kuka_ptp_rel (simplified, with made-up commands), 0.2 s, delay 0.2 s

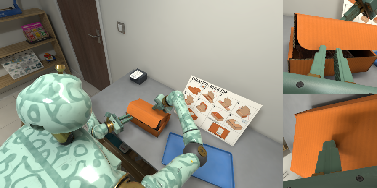R joints 80 22 -69 74 120 -86 69, 577 -22 954, -1 58 -81, 1 -81 -58, 0. L joints 70 35 -114 136 -2 -111 135, 424 64 945, 94 -30 -14, -31 -95 1, 16. Torso joints 299. Base. Camera 51 -277 1657, 58 40 -71, 59 -81 2

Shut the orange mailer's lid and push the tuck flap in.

R: PTP_REL {A1 -0.47, A2 0.19, A3 -0.08, A4 0.49, A5 -0.44, A6 0.43, A7 -0.02}
L: PTP_REL {A1 1.83, A2 -0.37, A3 -0.35, A4 -3.53, A5 -0.48, A6 3.99, A7 0.78}
